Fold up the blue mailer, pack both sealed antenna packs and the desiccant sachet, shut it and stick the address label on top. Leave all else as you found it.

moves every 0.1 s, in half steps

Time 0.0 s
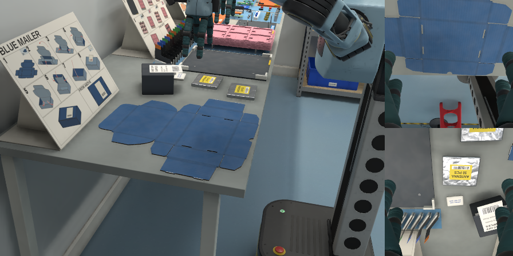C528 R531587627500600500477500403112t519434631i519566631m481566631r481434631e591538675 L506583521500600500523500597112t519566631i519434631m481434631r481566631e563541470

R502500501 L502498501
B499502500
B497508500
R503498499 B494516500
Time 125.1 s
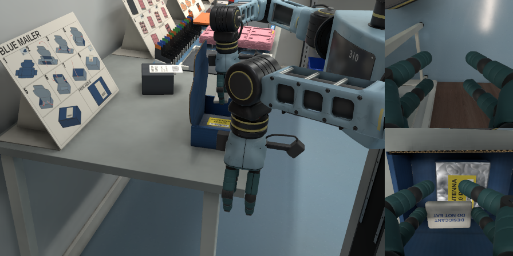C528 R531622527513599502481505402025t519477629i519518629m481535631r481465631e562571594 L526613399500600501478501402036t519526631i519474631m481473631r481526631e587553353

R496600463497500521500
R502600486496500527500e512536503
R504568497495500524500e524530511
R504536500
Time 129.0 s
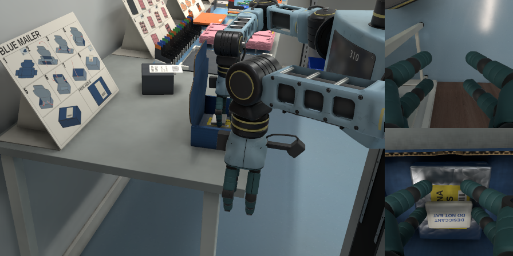C528 R531635524508600501481503402035t518472630i519523630m481536631r481464631e559576592 L526613399500600501478501402036t519526631i519474631m481473631r481526631e587553353

R502406501t500483501i500522501m500510500r500490500
R502402501501494498500t500509500i500492500m500494500r500506500 L500496500500504500500t500495500i500505500m500506500r500495500
R500422500496464498500t500511499i500488499m500488500r500512500 L478488496500530500500
R496446498494432499500t500511499i500489499m500488500r500512500 L452480493500558500500t500495500i500505500m500506500r500495500
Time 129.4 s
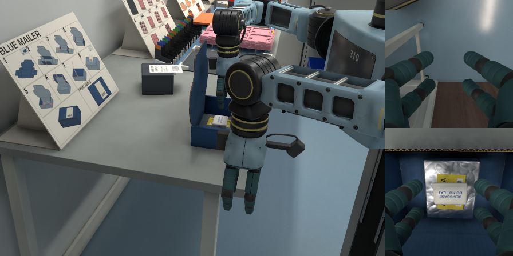C528 R531622524510599502482503402056t518464632i519535632m481540631r481461631e558573592 L526613399500600501477501403032t519524631i519476631m481476631r481524631e586553353

R495468497490406502500t500512500i500487500m500488500r500512500 L431474492499580502500t500499500i500501500m500502500r500498500
R494476499491394505500t500512500i500495500m500488500r500512500 L424470493499588502500t500496499i500506498m500507498r500493498
R495478497491392505500t500507500i500495500m500489500r500511500 L422468492501592503500t500498500i500502500m500502500r500498500
R496478498491392505500t500504500i500496500m500495500r500505500e496490498 L423468490501592503500t500496499i500506499m500506498r500494498e449486533
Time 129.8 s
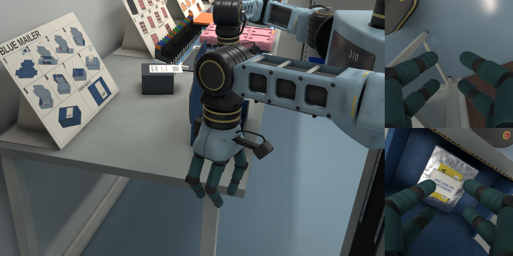C528 R529616524508600501540498408028t518479631i519523631m481523631r481477631e558572592 L513608398501600500433501425022t519519630i519481630m481482631r481518630e578550357

R495478497493392506500t500501500i500499500m500499500 L423468490501592503500t500501501i500498501m500499501r500501501e450486536
R495480497493390506500t500505499i500493499m500495499r500505499 L425470489498588504500t500501501i500499501
R495478497493390506500t500501500i500499500m500499500r500501500 L448478493498564504500
R496478498494390504500t500503499i500494498m500494498r500506498 L473488496
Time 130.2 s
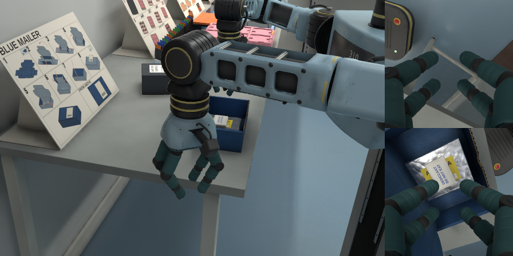C528 R528612523504600501586497449020t518482631i519519631m481519631r481481631e557571591 L501604396501600500406501465022t519519631i519481631m481482631r481518631e570549363

R496478498496392505500t500499500i500500501m500500501r500500501 Lm500499500
R496478498497392507500i500501500r500500501 L500496500
R495478497498392508500i500502501m500501501r500499501
R494478499498390504500
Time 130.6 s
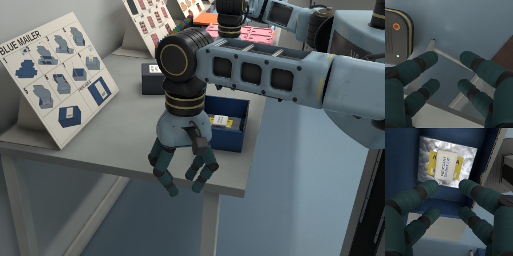C528 R527609523501600500600499508021t518482631i519519631m481519631r481481631e557571591 L500603396500600500404500471023t519519632i519480631m481481631r481519631e569548363

R494476499499390502500
R494476499500390500500e490494493
R495474497499390502500e489490490
R495474497500390500500
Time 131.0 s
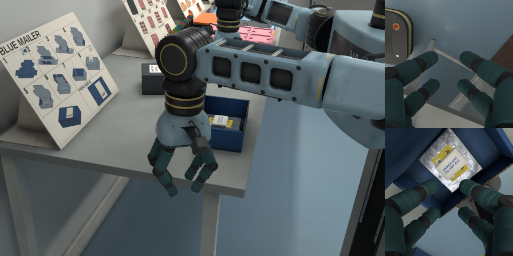C528 R526605523500600500576500565022t518481631i519519631m481519631r481481631e556570590 L500603396500600500404500470023t519519632i519480631m481481631r481519631e569549363

R495474497500392500500
R495478497500398500500
R496484498499426502500
hold
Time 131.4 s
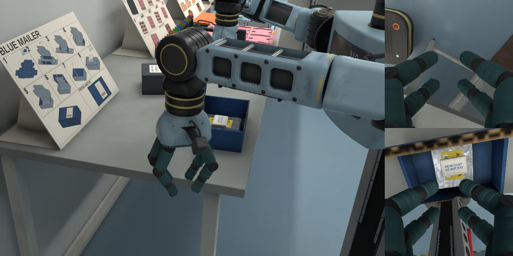C528 R524601522501600500529500596022t518481631i519519631m481519631r481481631e554569589 L500603396500600500404500470023t519519632i519480631m481481631r481519631e569549363

hold
R502498501500496500500
hold
hold
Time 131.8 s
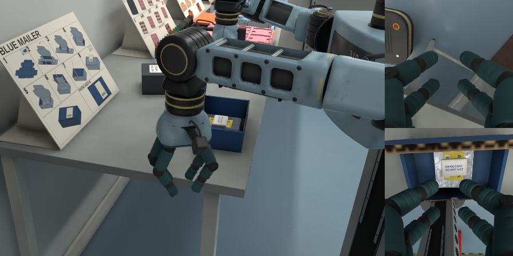C528 R524601523500600500522500598022t518481631i519519631m481519631r481481631e554569589 L500603396500600500404500470023t519519632i519480631m481481631r481519631e569549363

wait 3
L503500499
hold
hold
B497498497
L503498499 B488494488
B475487475
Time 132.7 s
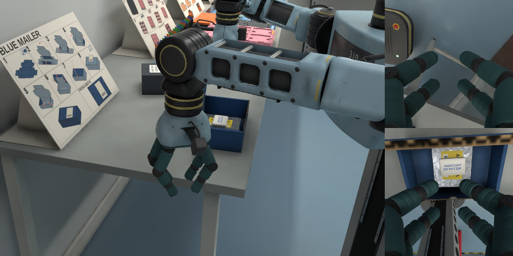C528 R526601524501600500523500597022t518481631i519519631m481519631r481481631e557569591 L500604397500600500404500472023t519519632i519480631m481481631r481519631e570549365

B463481462
B453477453
B445474446
R503500499 B442472443
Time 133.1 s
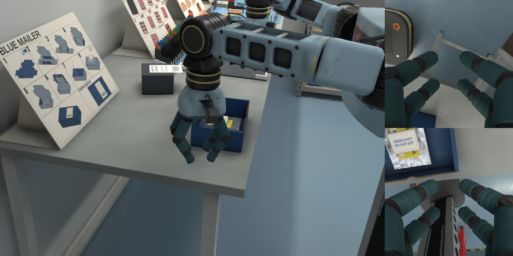C528 R550601547500600500535500594022t518481631i519519631m481519631r481481631e589569608 L509603424500600500401500484023t519519632i519480631m481481631r481519631e574549382

B444473444
B449475449
B456479456
B467484467
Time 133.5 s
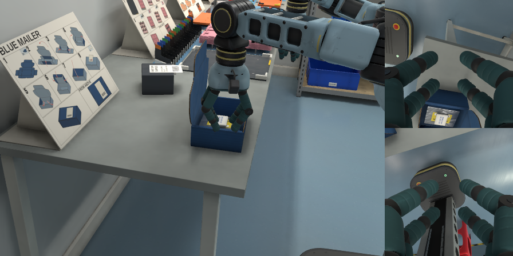C528 R579601567500600499547500588022t518481631i519519631m481519631r481481631e629570624 L521603451500600500400500497023t519519632i519480631m481481631r481519631e580549403

B480490480
hold
L495504496
hold
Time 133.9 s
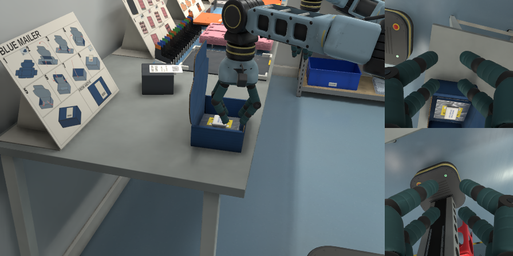C528 R590601573500600500552500586022t518481631i519519631m481519631r481481631e638570626 L526603460500600500400500502023t519519632i519480631m481481631r481519631e582549407

hold
hold
hold
hold
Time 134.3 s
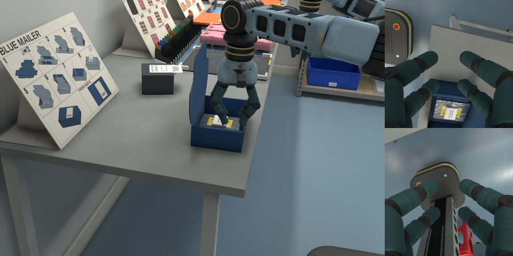C528 R590601572500600500552500586022t518481631i519519631m481519631r481481631e639569626 L527603460500600500400500502023t519519632i519480631m481481631r481519631e582549407

hold
hold
hold
hold
